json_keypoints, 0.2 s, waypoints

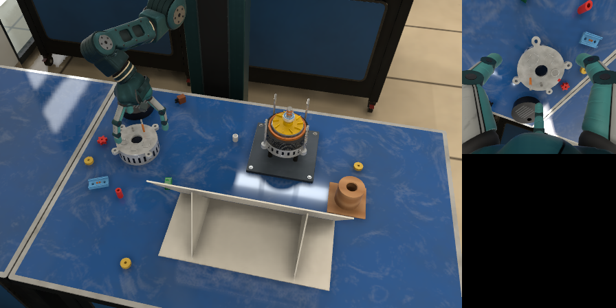R 491 -65 112, 15 -1 -99, 17 -98 4, 134, tips 0 -75 153, 65 38 153, -65 37 153. Base. Camera 1214 387 981, -61 -16 -78, -24 97 -1
{"arm": {"points": [473.0, -63.8, 230.2, 478.3, 10.6, 108.7, 504.3, -140.9, 114.5], "thumb": [0.0, -75.5, 152.6], "index": [65.2, 37.6, 152.7], "middle": [-64.9, 37.5, 152.7]}, "base": [0.0, 0.0, 0.000]}

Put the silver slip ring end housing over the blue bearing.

{"arm": {"points": [491.7, -77.9, 209.8, 481.0, -2.6, 89.0, 507.9, -154.5, 90.5], "thumb": [0.0, -75.5, 152.7], "index": [65.3, 38.0, 152.7], "middle": [-65.1, 37.9, 152.6]}}
